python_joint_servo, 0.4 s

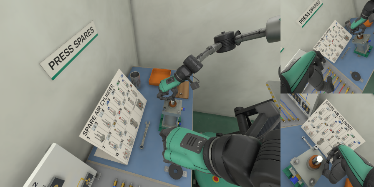R joints 57 26 -66 99 34 -74 48, 511 5 183, -1 1 -100, 95 31 0, 2, tips 19 34 106, 18 58 108, 7 44 63, -10 42 57, -22 41 51. L joints 46 87 -30 118 91 -67 6, 439 323 362, 1 0 -100, -91 42 -1, 32, tips 16 -15 108, 16 -79 108, 6 -43 74, -10 -40 66, -21 -39 59. Torso joints 359. Base. Camera 475 452 729, 25 -63 -74, -96 -26 -10
right.servo_j([0.991, 0.453, -1.159, 1.729, 0.589, -1.294, 0.830])
right.gripper.move(0.002)
right.move_thumb(0.019, 0.034, 0.106)
right.move_index(0.018, 0.058, 0.108)
right.move_middle(0.007, 0.044, 0.063)
right.move_ring(-0.010, 0.042, 0.057)
right.move_little(-0.022, 0.041, 0.051)
left.servo_j([0.796, 1.516, -0.518, 2.051, 1.584, -1.161, 0.098])
left.gripper.move(0.032)
left.move_thumb(0.016, -0.015, 0.108)
left.move_index(0.016, -0.079, 0.108)
left.move_middle(0.006, -0.043, 0.074)
left.move_ring(-0.010, -0.040, 0.066)
left.move_little(-0.021, -0.039, 0.059)
torso.move(0.359)
base.move(0.000, 0.000, 0.000)

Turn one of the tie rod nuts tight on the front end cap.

right.servo_j([0.970, 0.336, -1.154, 1.696, 0.389, -1.572, 1.213])
right.gripper.move(0.000)
right.move_thumb(0.018, 0.035, 0.106)
right.move_index(0.018, 0.058, 0.107)
right.move_middle(0.007, 0.045, 0.062)
right.move_ring(-0.010, 0.042, 0.056)
right.move_little(-0.021, 0.041, 0.051)
left.servo_j([0.797, 1.515, -0.517, 2.055, 1.582, -1.163, 0.102])
left.move_thumb(0.016, -0.014, 0.108)
left.move_little(-0.021, -0.039, 0.060)
